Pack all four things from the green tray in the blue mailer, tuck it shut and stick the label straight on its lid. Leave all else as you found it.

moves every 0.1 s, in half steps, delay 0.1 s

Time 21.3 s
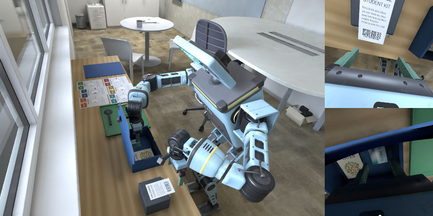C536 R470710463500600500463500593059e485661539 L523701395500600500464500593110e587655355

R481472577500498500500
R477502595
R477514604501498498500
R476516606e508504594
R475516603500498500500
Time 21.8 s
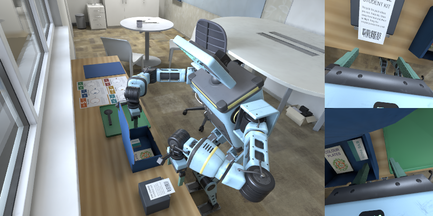C536 R466703482500600500462500592059e484658559 L523701395500600500464500593110e587655355

R475514603500498500500
R476514606502498501500
R476516606502498501500
R475514603500498500500e532498576
R475514603501498498500e535496573
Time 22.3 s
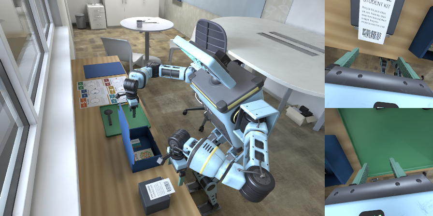C536 R458707514499600500460500592059e490660584 L523701395500600500464500593110e587655355

R475514603500498500500e538498567
R477516604500498500500e538500561
R477514604500498500500e540498558
R477516604e537496550
R475514603502498501500
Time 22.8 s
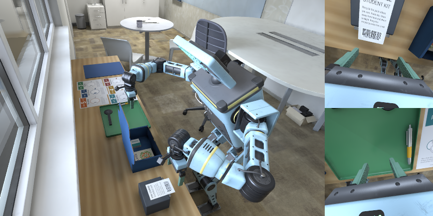C536 R452711543500600499458500591059e501659602 L523701395500600500464500593110e587655355

R478512598502496501500
R482510578
R488508551
R493504525500500500500
hold
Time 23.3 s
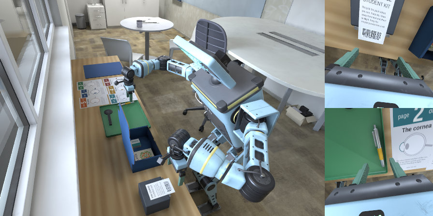C536 R447714565500600500456500590059e508659611 L523701395500600500464500593110e587655355

hold
R501500498
hold
hold
R484510493500498500460
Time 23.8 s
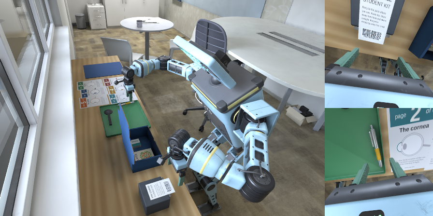C536 R446715566500600500456500590059e509659611 L523701395500600500464500593110e587655355

R466520487500496500460
R463526485500496500460
R468528488500498500460
R481528494500498500469
R495524498
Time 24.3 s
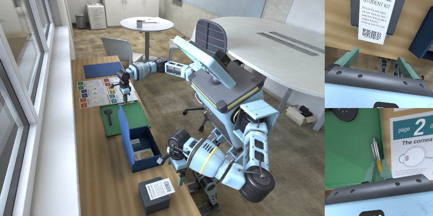C536 R438721563500600500454500589011e503661606 L523701395500600500464500593110e587655355

R500512500
R500504500
hold
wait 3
R502504495
R505504489
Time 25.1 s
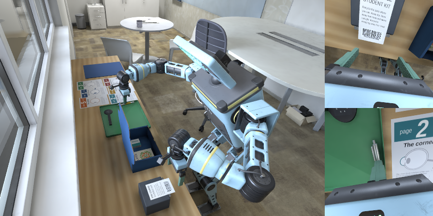C536 R438722563500600500454500589000e503662605 L523701395500600500464500593110e587655355

R510504483
R513504477
R513504477
R511502481
R508492488
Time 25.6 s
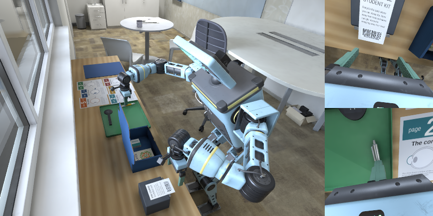C536 R441722558500600500454500589000e502663604 L523701395500600500464500593110e587655355

R504484495e501488503
R501486498
R500494500
hold
hold
R513494510500500500540
